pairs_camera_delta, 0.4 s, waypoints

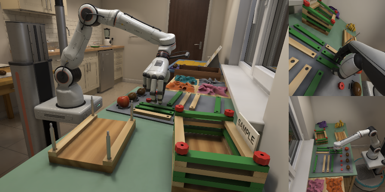R 73 11 861, -3 95 31, -39 27 -88, 29, tips 21 41 176, 34 92 178, 9 92 178, -14 57 94, -30 56 85. Base. Camera 347, 4 -95 -32

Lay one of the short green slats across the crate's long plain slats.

position x=-4 y=+30 z=+10 rotation rx=+0.9 ry=+0.0 rz=+0.0 grip=-1 thumb thumb_x=+0 thumb_y=+0 thumb_z=+0 index index_x=+0 index_y=+0 index_z=+0 middle middle_x=+0 middle_y=+0 middle_z=+0 ring ring_x=+0 ring_y=+0 ring_z=+0 little little_x=+1 little_y=+0 little_z=+0 | base forward=+0 left=+0 turn_left=+0.0
